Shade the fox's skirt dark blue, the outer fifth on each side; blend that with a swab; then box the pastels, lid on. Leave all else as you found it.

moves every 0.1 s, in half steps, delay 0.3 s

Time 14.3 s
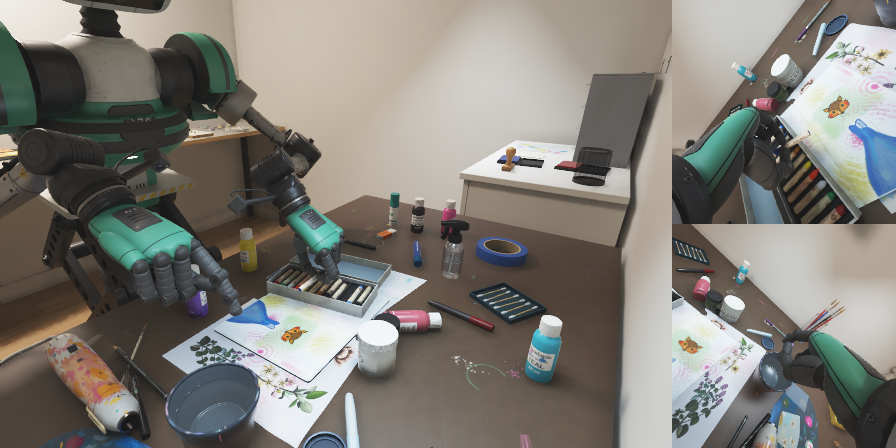C522 R458566347516598493588483457000t533578594i529609621m505540564r490538559l478537555e352560360 L496591405507599512421498562000t518464606i519446608m506455562r490458556l478458551e478551500

L529498509504486495500
L513500505503492499500
hold
L500500500501500498500
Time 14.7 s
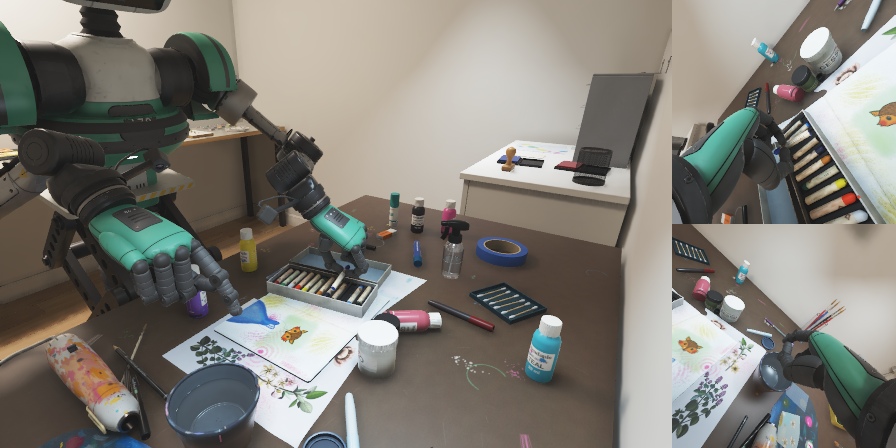C522 R458566347516598493588483457000t533578594i529609621m505540564r490538559l478537555e352560360 L508590409509598519411500545000t518464606i519446608m506455562r490458556l478458551e479550497

hold
hold
L502508501
L504518501
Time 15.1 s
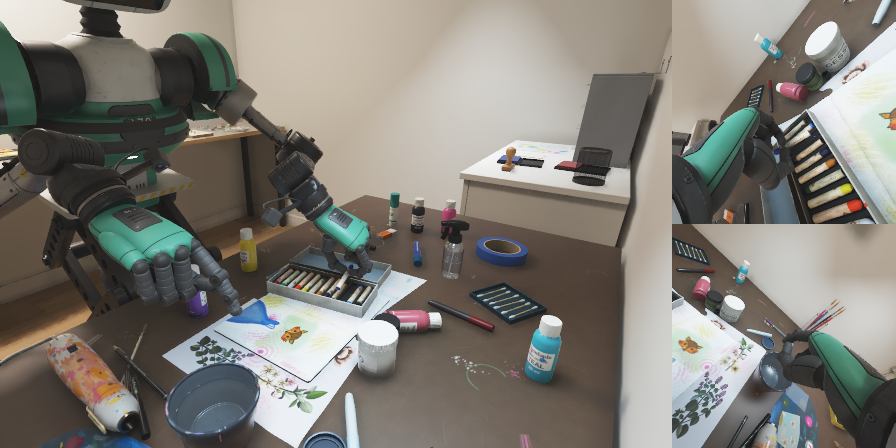C522 R458566347516598493588483457000t533578594i529609621m505540564r490538559l478537555e352560360 L509591409510597520410500543000t518464606i519446608m506455562r490458556l478458551e479550496

L503526503
L501528503
L501522503
L500514500
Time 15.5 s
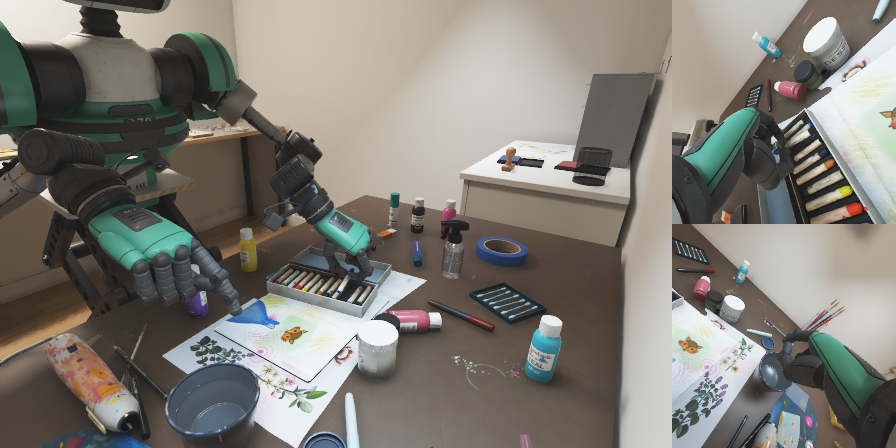C522 R458566347516598493588483457000t533578594i529609621m505540564r490538559l478537555e352560360 L509593409510597520410500543000t518464606i519446608m506455562r490458556l478458551e478550496

hold
hold
hold
Lt500498499i500503498
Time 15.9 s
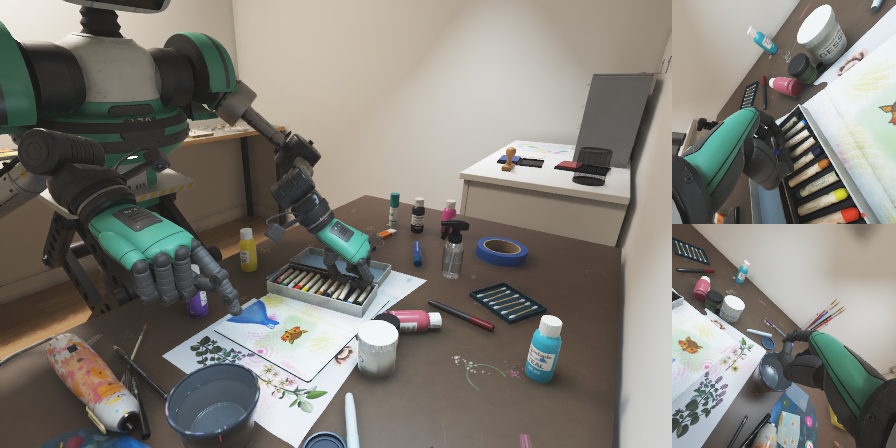C522 R458566347516598493588483457000t533578594i529609621m505540564r490538559l478537555e352560360 L510597409510597521410500543000t518464606i519446608m506455562r490458556l478458551e477551496

Lt499500500i500501500
Lt500501500i500499500
Lt500501500i500498500
Lt500502500i500497500
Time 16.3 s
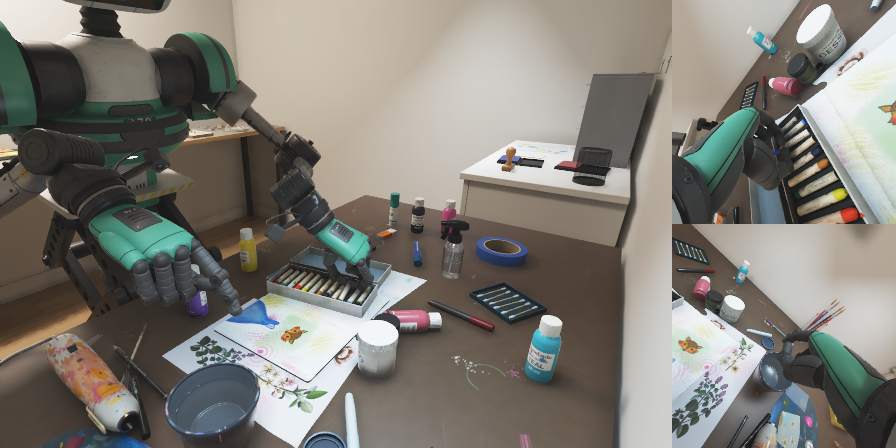C522 R458566347516598493588483457000t533578594i529609621m505540564r490538559l478537555e352560360 L510597409510597520410500543000t518464606i519445608m506455562r490458556l478458551e477551496

Lt500503500
Lt500507500i499492500m500501504r500500503l500501503
Lt500504500m500502507r500501504
Lm500501508r500502508l501502506
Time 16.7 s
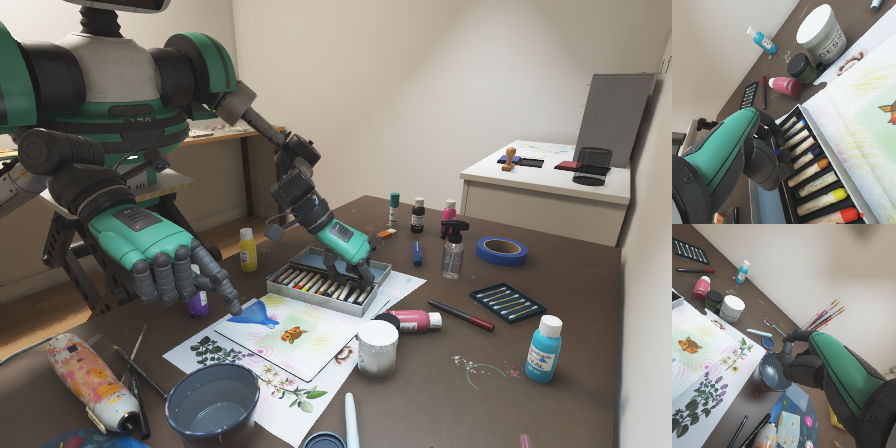C522 R458566347516598493588483457000t533578594i529609621m505540564r490538559l478537555e352560360 L510597409510597520410500543003t518466606i519443608m506455562r490458556l478458551e477551496

Lm500501507l501501503
Lm500500505
Lr500500502l500500502
Lr500500502
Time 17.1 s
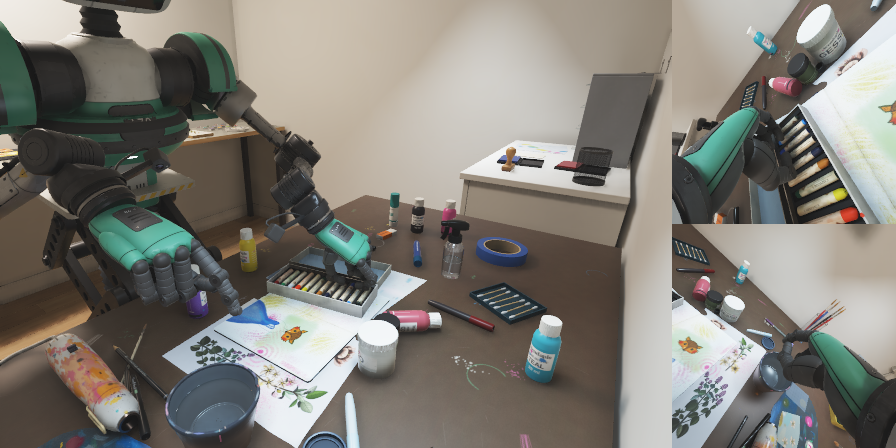C522 R458566347516598493588483457000t533578594i529609621m505540564r490538559l478537555e352560360 L510597409510597520410500543010t518471606i518435608m506456570r490460562l478460555e477551496

Lm500500501
Ll500500501
L500496500
L500492500
L500478500l501500501
L499460502
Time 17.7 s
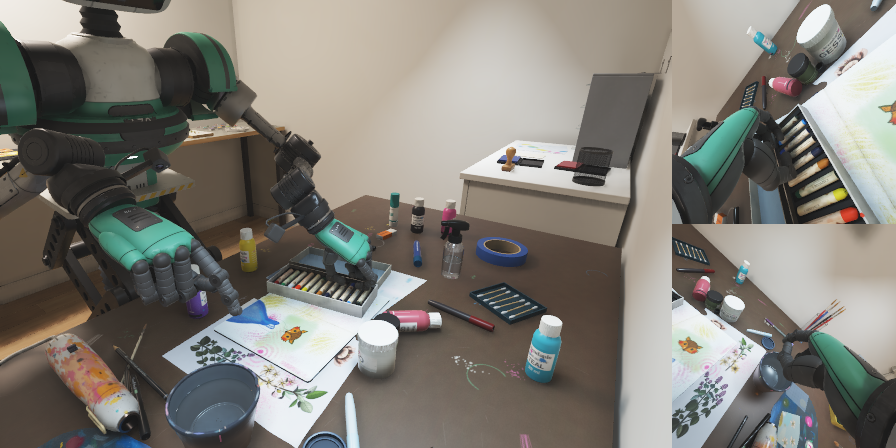C522 R458566347516598493588483457000t533578594i529609621m505540564r490538559l478537555e352560360 L510597409510597520410500543010t518471606i518435608m506457574r490460566l478460558e477551496

L498448506497500503500l501501501e514484507
L496448511492500505500e513484522
L494460521485500507500
R501500503 L492476533477500511500
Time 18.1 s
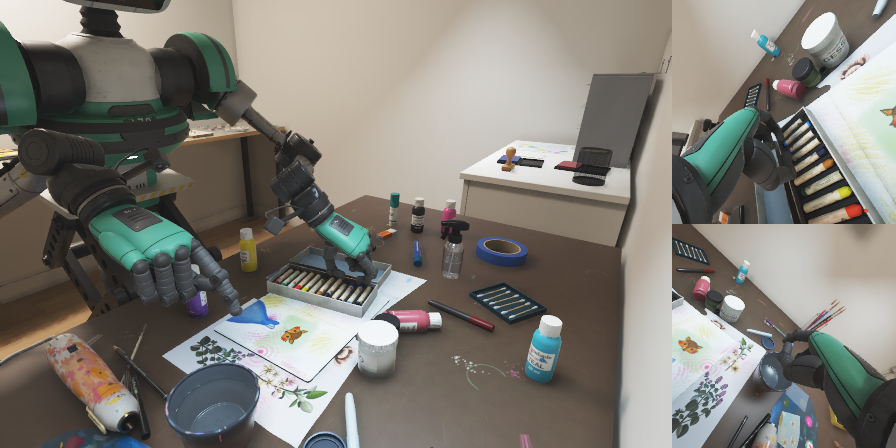C522 R458566347516598493588483457000t533578594i529609621m505540564r490538559l478537555e352560360 L510593409510597520410500544010t518471606i518435608m506457574r490460566l479460559e478551496

R505504515 L490488539472500513500
R511510534 L487494540472500513500
R517516551 L490500533477500511500
R524522567 L494508521484500509500
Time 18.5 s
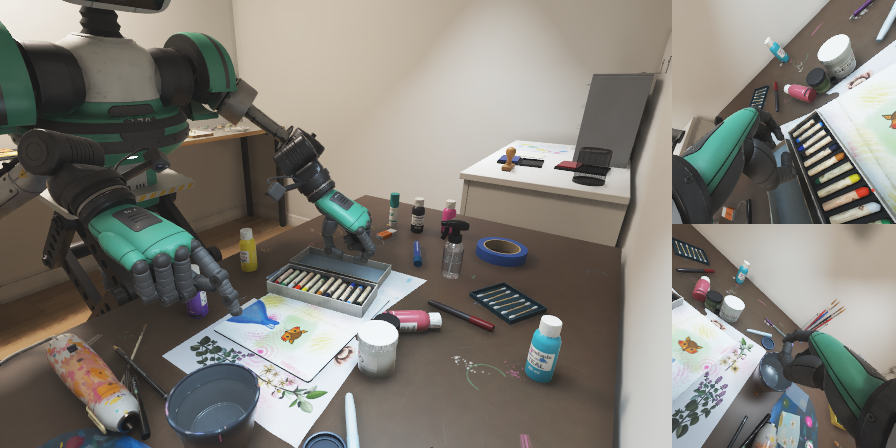C522 R458566347516598493588483457000t533578594i529609621m505540564r490538559l478537555e352560360 L508584413504599509410500543010t518471606i518435608m506457574r490460566l479461560e479548505

R529526577 L496514511492500505500
R528526581 L498514506
R528526581 L500508500
R528526581 L500504500
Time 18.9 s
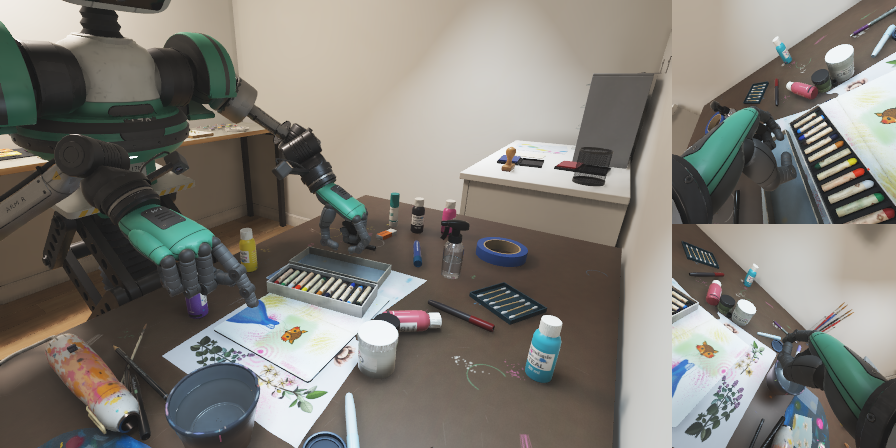C522 R462569358516598493588483457000t533578594i529609621m505540564r490538559l478537555e356563364 L506584419496600492410500543010t518471606i518435608m506457574r490460566l479461560e476547519

R530528581
R530528581
R528528579
R527526576
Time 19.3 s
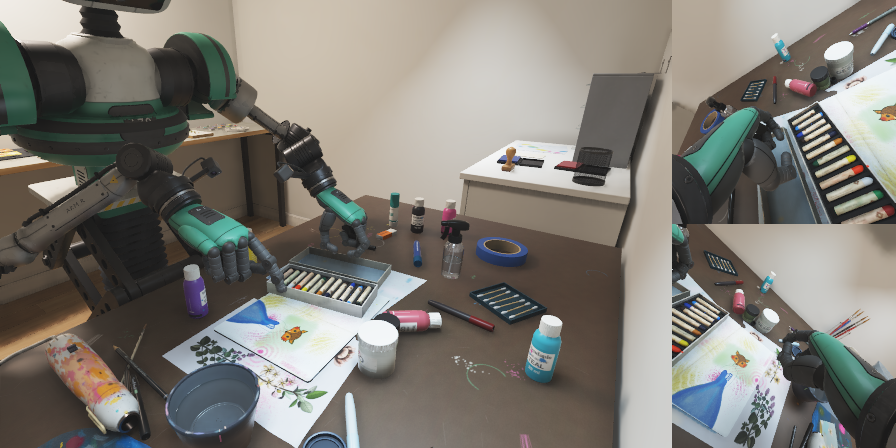C522 R468575375516598493588483457000t533578594i529609621m505540564r490538559l478537555e363568371 L506587420495599491410500543010t518471606i518435608m506457574r490460566l479461560e476547520

R526528567
R526530557e527502521
R524530545e528494500
R523528536e525494496
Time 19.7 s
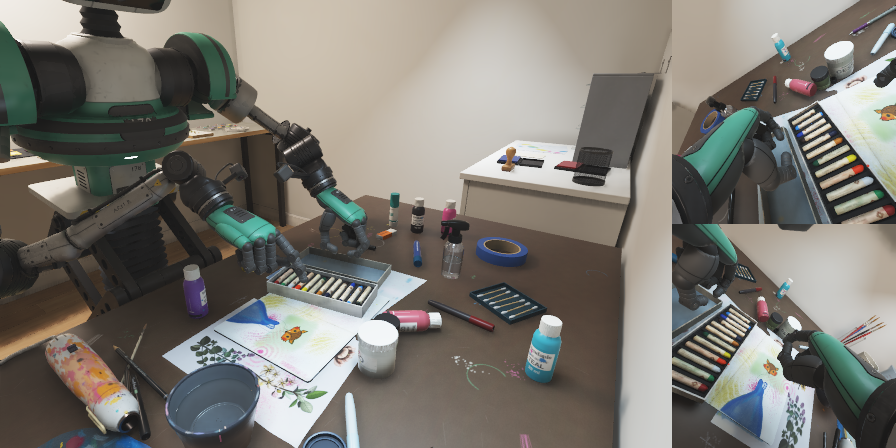C522 R474581392516598493588483457000t533578594i529609621m505540564r490538559l478537555e370571381 L506587420495599491410500543010t518471606i518435608m506457574r490460566l479461560e476547521

R519524528e519498505
R514516520
R507510511
hold
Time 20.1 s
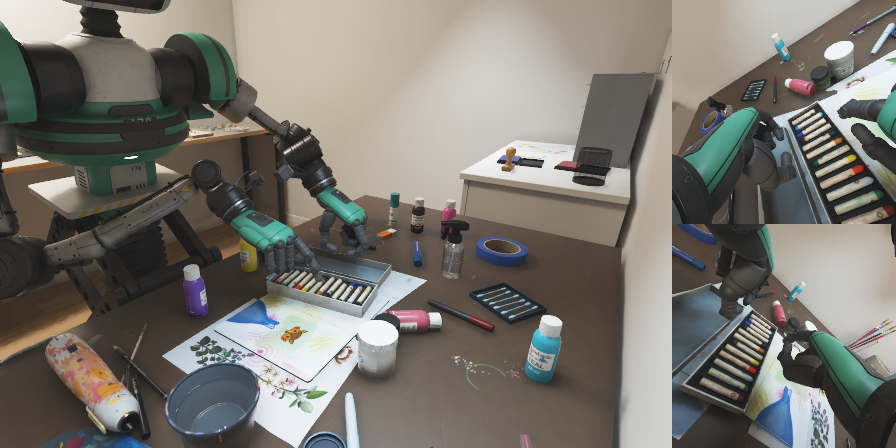C522 R480588402516598492588483457000t533578594i529609621m505540564r490538559l478537555e376571383 L506587420495599491410500543010t518471606i518435608m506457574r490460566l479461560e476547521

hold
hold
R500506500
R498514499500498500500 L500500500
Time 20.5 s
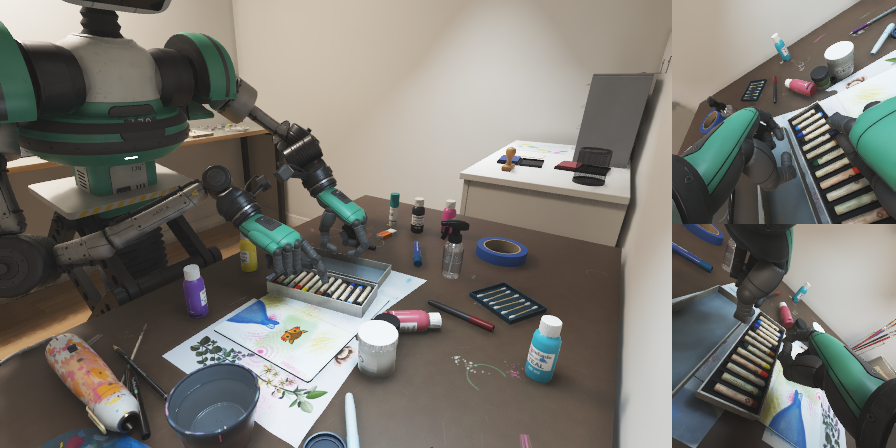C522 R482590405516598493588483457000t533578594i529609621m505540564r490538559l478537555e377571384 L506587420495599491410500543010t518471606i518435608m506457574r490460566l479461560e476548521

R497520501
R499522502
R500518500
R500512500
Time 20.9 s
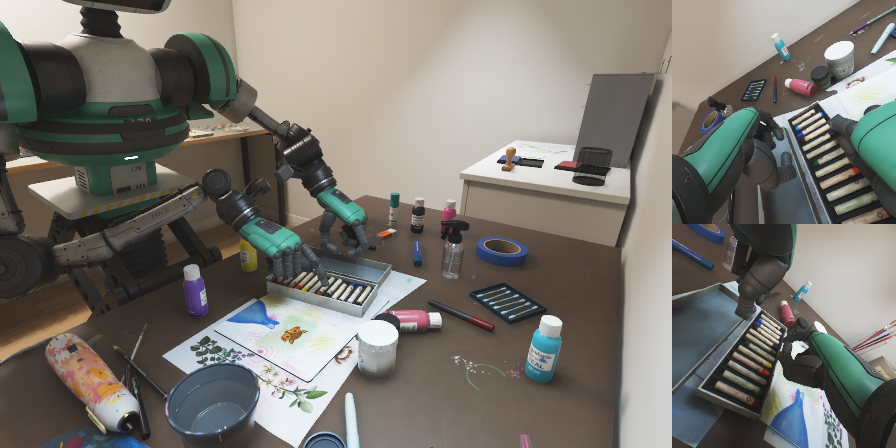C522 R481592405516598493589483457000t533578594i529609621m505540564r490538559l478537555e377571384 L506587420495599491410500543010t518471606i518435608m506457574r490460566l479461560e476548521

R500506500
hold
hold
R498500499
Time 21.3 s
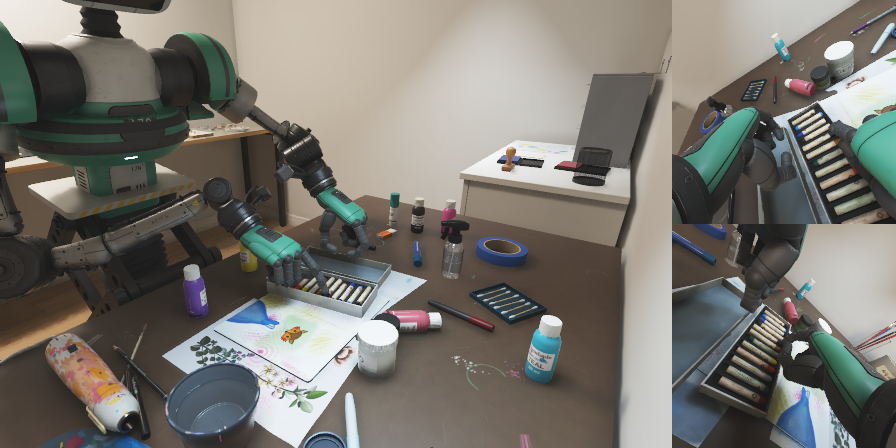C522 R481596405516598493589483458000t533578594i529609621m505540564r490538559l478537555e376571384 L506587420495599491410500543010t518471606i518435608m506457574r490460566l479461560e476548520

R498502499
R500506500
R500508500
R499508502
R500508500
R500500500
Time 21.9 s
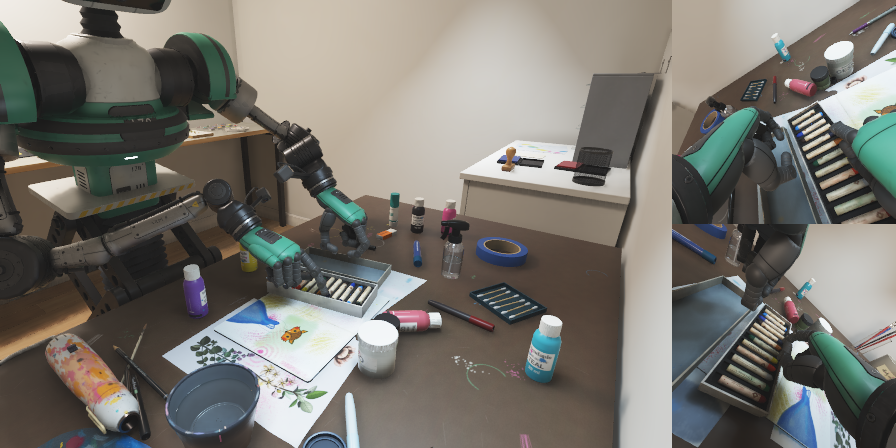C522 R481597405516598493589483457000t533578594i529609621m505540564r490538559l478537555e375572384 L506587420495599491410500543010t518471606i518435608m506457574r490460566l479461560e476548520

Ri499499500
hold
hold
Ri500499501
